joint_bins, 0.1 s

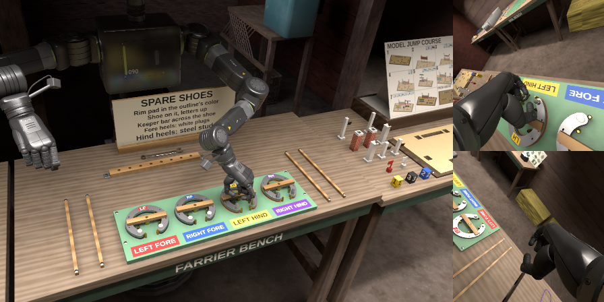R joints 90 66 -72 92 87 -71 6, 524 -357 301, 0 1 -100, 94 35 0, 10, tips 17 29 106, 17 65 108, 7 43 74, -10 40 66, -22 39 59. L joints 68 24 -80 79 33 -93 99, 578 168 72, 1 0 -100, -71 -71 0, 9, tips 18 -30 106, 18 -65 108, 6 -43 74, -10 -41 66, -21 -39 59. Torso joints 379. Base. Camera 1366 -294 920, -72 37 -59, 41 91 7

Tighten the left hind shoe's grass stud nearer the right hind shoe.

128 128 128 128 128 128 128 26 128 128 128 128 128 128 128 128 128 128 128 128 128 128 128 129 128 132 125 130 119 134 23 128 128 128 128 128 128 128 128 128 128 128 128 128 128 128 128 128 128 128
